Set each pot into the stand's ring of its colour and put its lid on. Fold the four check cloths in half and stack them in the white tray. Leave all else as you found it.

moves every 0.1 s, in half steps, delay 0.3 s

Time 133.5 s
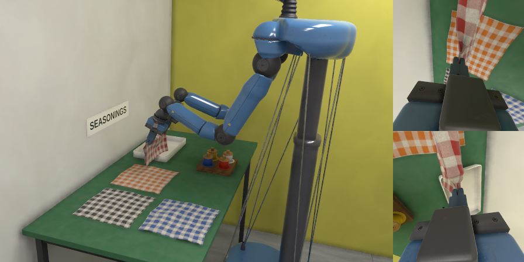C518 R463653723462592513413460528003e563622717 L448654676461591513587541472003e540624633

R481498521 L483498520
R490498513 L490498511
hold
L500498502500500502500
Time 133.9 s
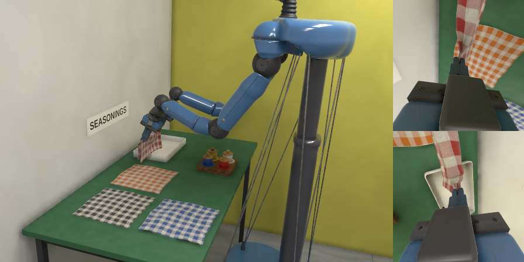C518 R455653732459590513414457527003e557618720 L441654685460590513586543473003e533620639

L502500500
R500498500
hold
hold
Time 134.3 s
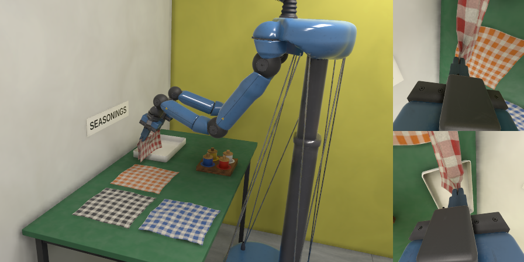C518 R454653733459590513414457527003e556618721 L440654686459590513586543473003e532619640

hold
hold
hold
hold
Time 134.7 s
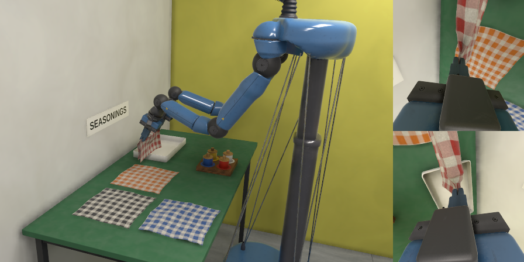C518 R454653733459590513414457527003e556617721 L440654686459590513586543473003e532619640

B500494500
B500484500
B500472500
B501462500
B501453500
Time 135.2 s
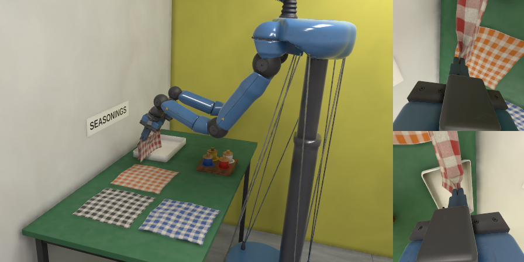C518 R454653734459590514414457527003e556617722 L440654687459590513586543473003e532619640

B501447500
B500444500
B500444500
B501446500
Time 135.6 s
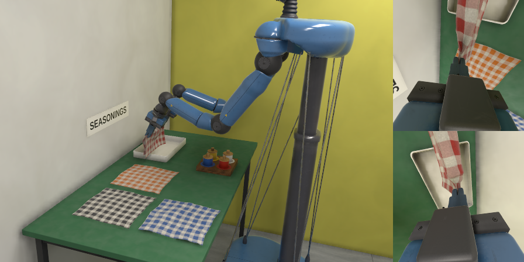C518 R459653751459590513414457527003e561617737 L445654704459590513586543473003e537619655

B501450500
B501457500
B500466500
B500476500
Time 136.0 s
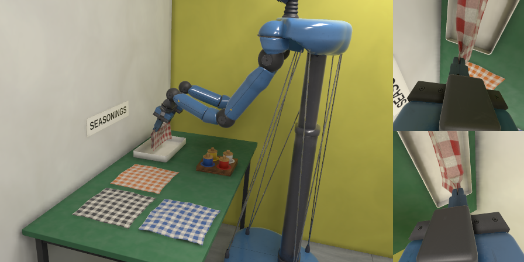C518 R467653776459590513414457527003e568617761 L453654728459590513586543473003e544619680

B500487500
hold
hold
R499500494502500500500
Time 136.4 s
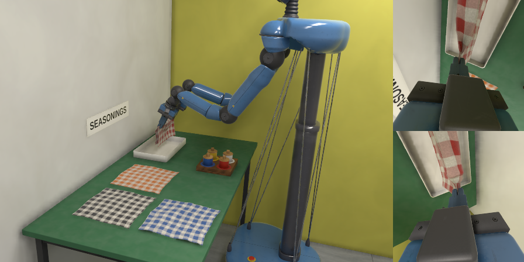C518 R471653790459590513414457527003e573617776 L457654743459590512586543472003e549619695

hold
R501500504
hold
hold
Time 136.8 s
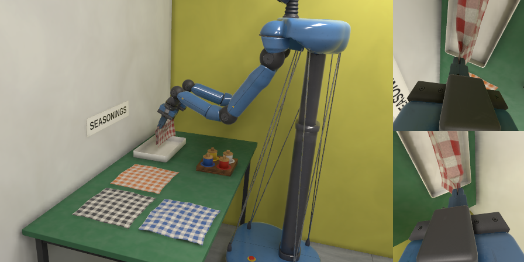C518 R470653788459590514414457526003e573618777 L456654741459590513586543473003e549619696

hold
hold
hold
hold
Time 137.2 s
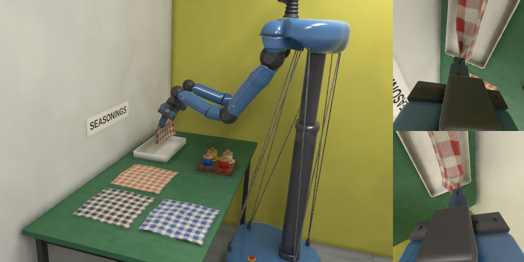C518 R471653789459590513414457527003e573618777 L457654742459590513586543473003e549619696

hold
hold
R498500502 L498500502
R494500501 L494500501
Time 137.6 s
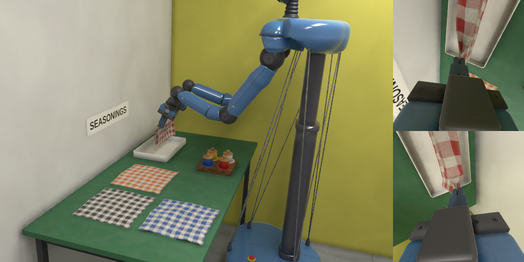C518 R471653789459590514414457526003e573618777 L457654742459590513586543473003e549619696

R488500502 L488500502
R483502503 L481502503
R477504507 L475502506
R470504510 L468502509
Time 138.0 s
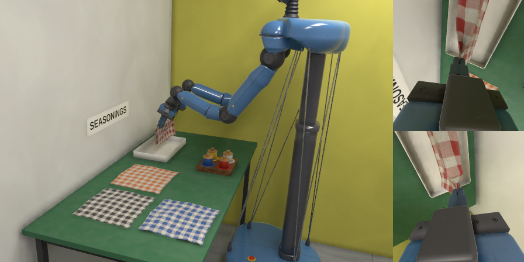C518 R470653789459590514414457526003e572617777 L456654742459590513586543473003e548618696

R468504509 L466502509
R466502509 L467502507
R468502509 L467502507
R470504508 L467502507
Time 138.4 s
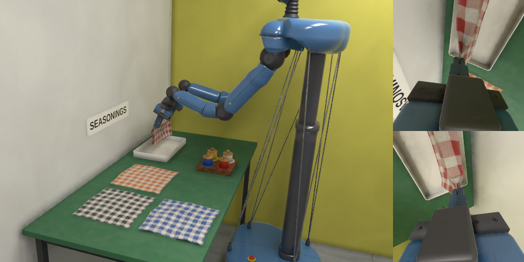C518 R464654791459590513414457527003e568614778 L449655744459590513586543473003e544615698

R469504507 L466502509
R468502509 L468502509
R468504509 L468504509
R468506509 L469506507
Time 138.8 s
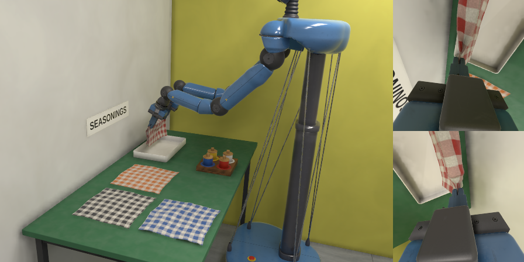C518 R457655793459590513414457526003e561608779 L442655745459590513586543473003e537609700

R470510508 L469510507
R474516508 L473516506
R481524505 L481522505
R488530502 L488528502
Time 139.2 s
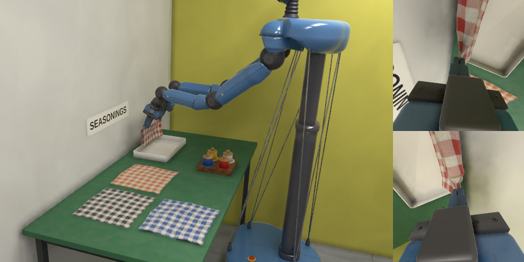C518 R449657795459590513414457527003e554600780 L434657747459590513586543473003e531602703

R496532501 L494532501
R502532500 L500532500
R507532497 L509530497
R513530494 L515528496
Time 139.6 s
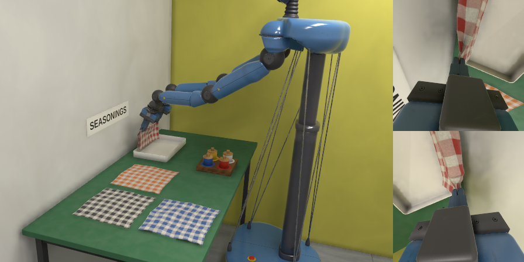C518 R445664796459590514414457527003e547591781 L430664748459590513586543473003e524593705

R521522493 L521524493
R528518492 L528518492
R530518490 L532518491
R530518490 L530518492
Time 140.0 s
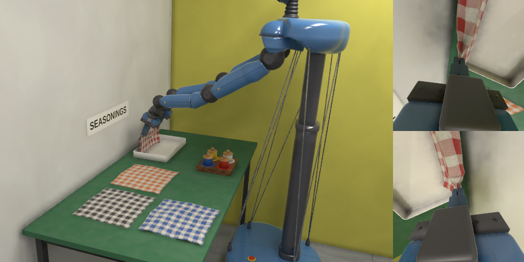C518 R447670795459590514414457526003e546590781 L432670748459590513586543473003e525594705

R530520492 L528520492
R525522494498502500500 L526522492
R526524492 L525524494
R526524492 L525524494
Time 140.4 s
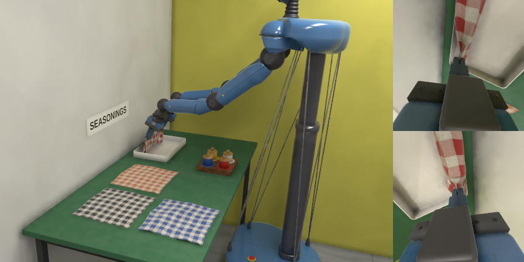C518 R455674793459590514414457526003e556603779 L440674745459590513586543473003e533605702

R525524494 L526524492500500498500
R523522493500500498500 L526522492
R526524492 L523522493
R526524492 L523524493
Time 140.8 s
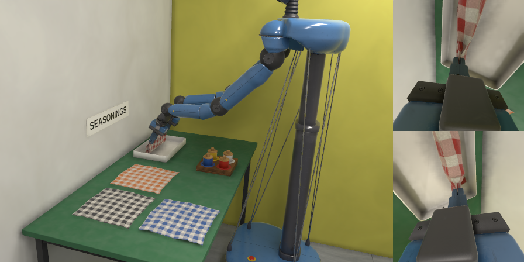C518 R459679792459590513414457528003e561608779 L444679744459590513586543473003e537609700

R526526492 L524524492
R523524493 L526524492498500498500
R523524493498500498500 L525524494
R526524492 L525524494
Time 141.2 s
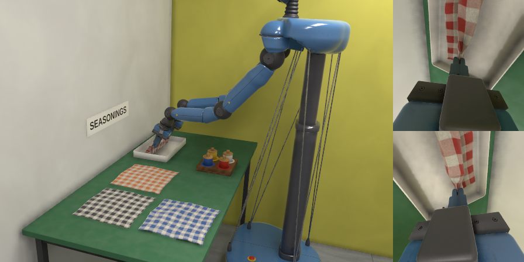C518 R466685790460591513414458528003e567613778 L450685742460591513586542473003e543614698

R526522492 L526524492
R526520492 L526522492
R523514493 L524516492
R519510495 L519510493
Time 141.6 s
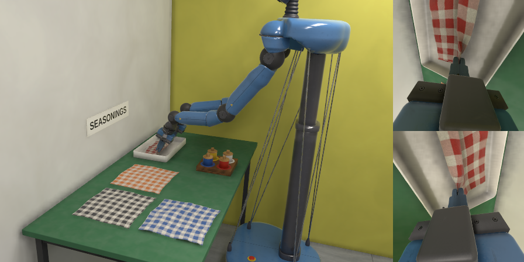C518 R470690788461591512413459528003e570615777 L455690741461591512587541472003e546617697

R513506496 L513504496
R509504497 L508502499
L504502501
hold
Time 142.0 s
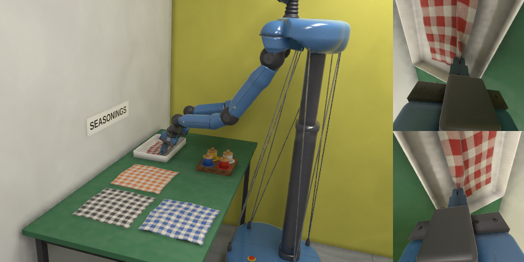C518 R475693787461591512413459528003e575619776 L460693739461591512587541472003e551620694

hold
hold
R502500500500500500522 L500498498500500498521
hold
L500500500
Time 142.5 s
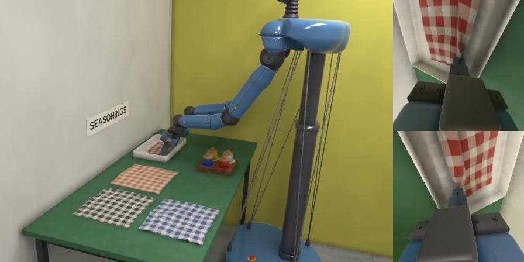C518 R476694787461591512413459528003e576619776 L461694739461591512587541472003e551620694

hold
hold
hold
hold
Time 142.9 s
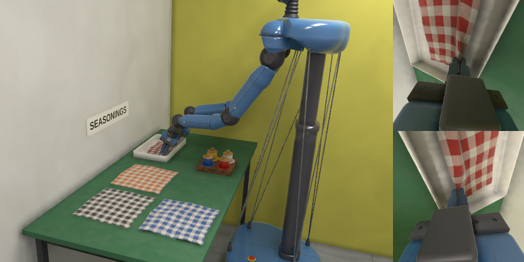C518 R476694787461591512413459528012e576619776 L461694739462592512587540472014e551620694

hold
R502494498 L502494498
R504490499 L506490499
R509482497500498500500 L510482498500500502500
R515472496500498500504 L515474496500498502504
R519462493 L519462495
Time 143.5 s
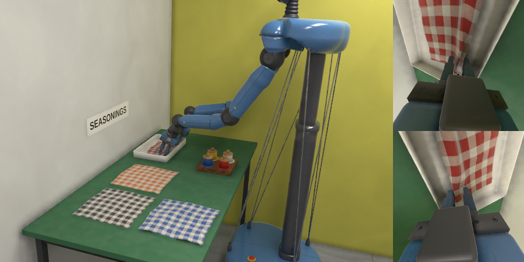C518 R476693787461591512413459528025e577620776 L461693739462592512587540472024e552621694

R522454491500500498511 L523452493500500498512
R526444490499500496500 L528444492499500496500
R532438487499500494505 L530438488497500495505
R540446478499500494500 L540446478497500493500
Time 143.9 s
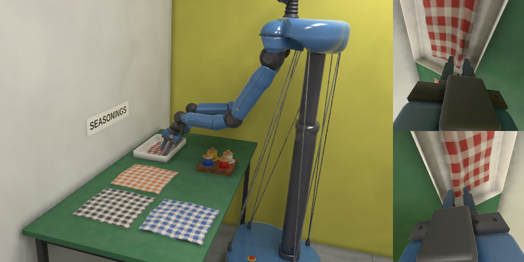C518 R479688786461591512413459527025e581622776 L464688738461591512587541473027e556623692

R548460467497500493503 L550460465497500493500
R553474458497500491500 L553474456499500494500
R556484452499500492500 L554486450499502492504
R559492448499502494500 L555494448497502491500
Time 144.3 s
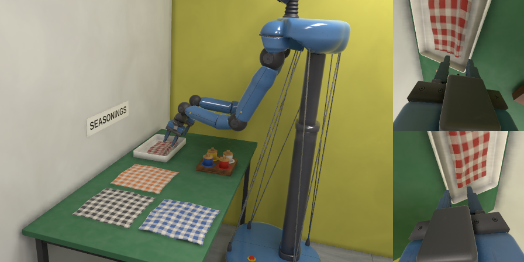C518 R487674782465593511411463528044e589626774 L472674734465593511589537472041e564627688

R557494448497502493503 L554494450497500493500
R556494450497500493500 L556494450497500493500
R556494450497500493500 L556496450497500493503
R559496448497500493500 L557496448497500493500
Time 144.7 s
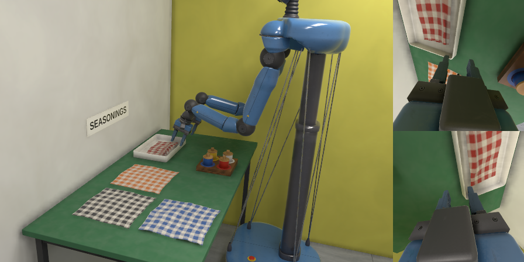C518 R498671772469595510410467529044e595628772 L483671725469595510590533471045e571630682

R557494448497502493504 L557494448497502493500
R556494450497502491500 L554494450497502493500
R556494450497500491500 L554494450497500493504
R556494450499500494500 L554494450497500493500
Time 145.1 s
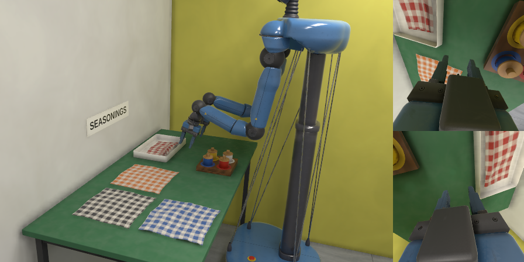C518 R511670761474596508408472529047e603631771 L496670714473596508591528470048e582632676

R556494450499500494503 L554494450499500494500
R556494450497500493500 L556494450499500494500
R556492450497502493500 L556494450497500493503
R551494455497502493500 L549494457497502493500
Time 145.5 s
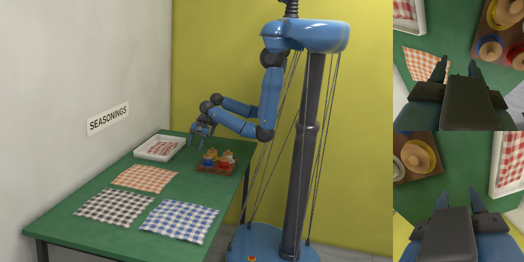C518 R524668750479597508407477530051e610632770 L508668703478597507592523469052e593633671

R542496462497500493500 L540496464497502493500
R533496471 L531498470
R524496477499500496503 L524498475498500498500
R517498484 L517498484498500498500
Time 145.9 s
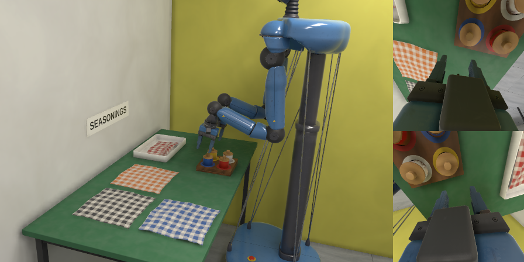C518 R536667739483598506407482532054e614632770 L520667692482598506593519468055e604632668

R510500489 L509498491
R505500495 L505500495
hold
hold
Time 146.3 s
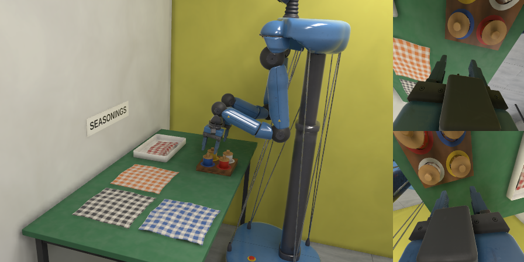C518 R542666734486599505406485532055e616632770 L526666686485599505593516468055e610631668

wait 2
B500501500
B500504500
B500510500
R500500498 B500515500
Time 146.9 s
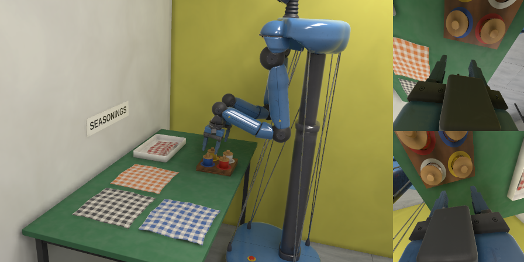C518 R542666733486599505406485532057e616632770 L526667686485599505593516468055e611631668

B500520500
B500525500
B499530500
B499534500
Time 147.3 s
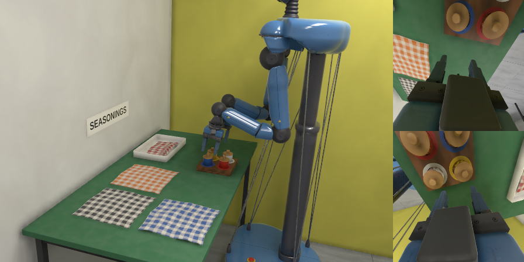C518 R541666728486599505406485532057e614633764 L525666680485599504593516468055e609631662

B499538500
B500541500
B500545500
B500547500
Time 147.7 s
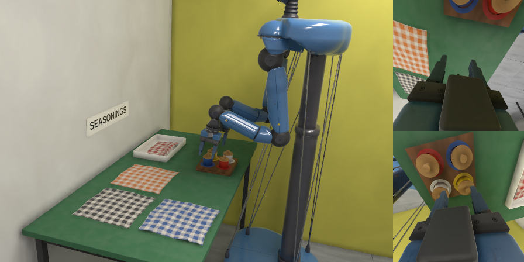C518 R537666715486599505406485532057e611633754 L521666668485599504593516468055e606631652

B499550500
B499552500
B499555500
B499556500
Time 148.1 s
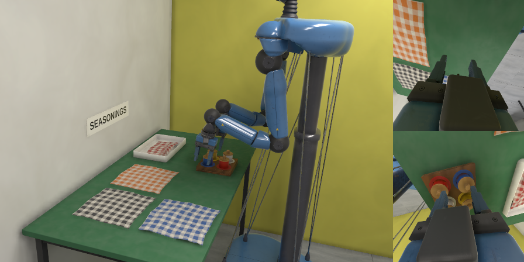C518 R530666693486599505406485532057e604633730 L514667646485599505593516468055e599631628

B499557500
B500557500
B500556500
B499556500
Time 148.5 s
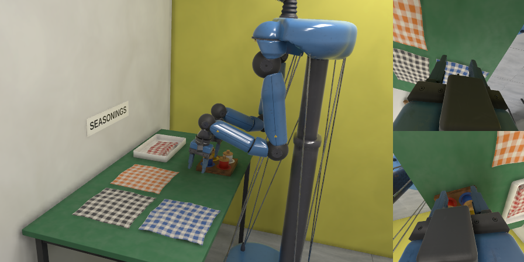C518 R525666672486599505406485532057e599633712 L508666625485599505593516468055e593631610

B499555501
B500554501
B500552500
B499550500
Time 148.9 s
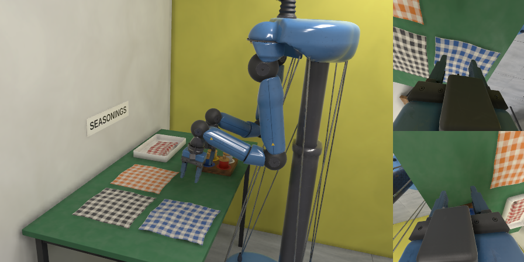C518 R517666648486599505406485532057e591633687 L501667601485599505593516468055e586631585

B499547500
B500544500
B500540500
B499536500
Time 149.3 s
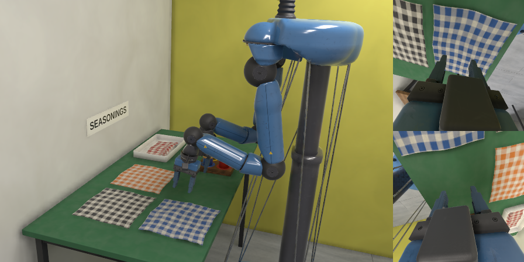C518 R510666623486599505406485532057e583633660 L494667576485599505593516468055e578631558

B499532500
B500528500
B500523500
B500518500
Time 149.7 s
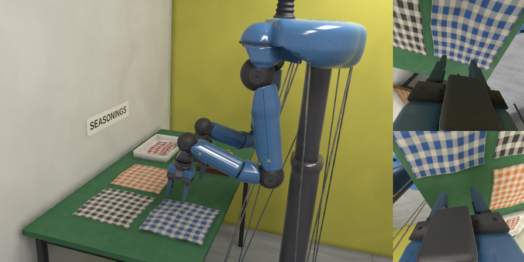C518 R505666609486599505406485532057e579632648 L489667561485599505593516468055e574631545

B500514500
B500509500
hold
hold
